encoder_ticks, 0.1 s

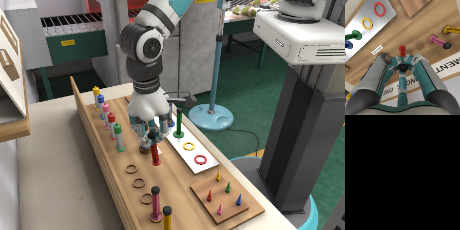R joints -35 53 80 1 51 11, 560 360 164, -6 -2 -100, 92 39 -7, 6, tips 0 -11 145, 7 -4 143, 7 9 145, -6 9 145, -7 -3 143. Torso joints 789. Base. Camera 554 879 588, -7 -82 -56, -100 8 1
1647,2647,2953,2063,2633,2177,6,0,-11,145,7,-4,143,7,9,145,-6,9,145,-7,-3,143,789,0,0,2048

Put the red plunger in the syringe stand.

1635,2595,3042,2072,2633,2176,21,0,12,129,-15,7,125,-12,-18,119,13,-18,118,14,7,125,789,0,0,2048
